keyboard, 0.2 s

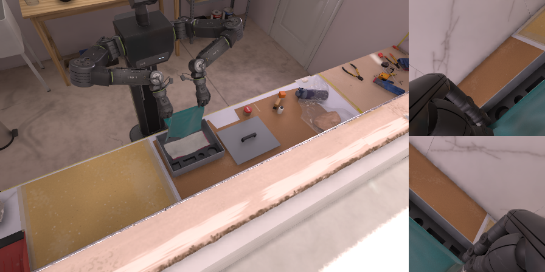R -109 958 767, 3 100 2, 49 0 -87, 0, tips 12 37 105, 19 41 105, 5 36 105, -11 38 102, -24 40 92. L 44 960 846, -3 100 -1, -43 0 90, 0, tips 14 -30 106, 19 -42 105, 2 -38 106, -11 -38 102, -24 -40 92. Base. Camera 1248, 6 83 56, 100 -7 0

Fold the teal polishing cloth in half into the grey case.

R> f13 s1 L> d1 f13 s1
